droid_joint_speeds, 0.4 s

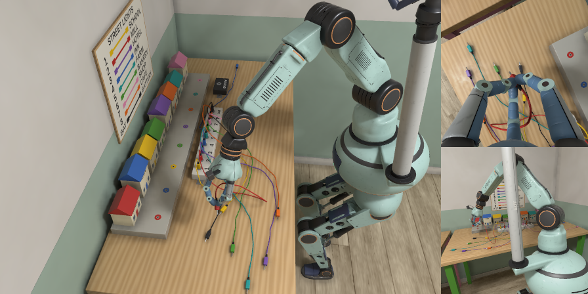R joints -37 27 96 15 27 79, 443 409 918, 18 40 -90, 58 -78 -23, 1, tips 0 -4 143, 10 3 145, -11 4 145. Torso joints 211. Base. Camera 329 1077 1790, 11 -71 -69, -99 -13 -2

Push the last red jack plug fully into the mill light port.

[-0.04, 0.25, -0.61, -0.95, 0.45, -0.01, 0.87, 0.000, -0.003, 0.003, 0.002, 0.003, 0.005, -0.003, 0.004, 0.005, 0.000, 0.000, 0.000, 0.000]
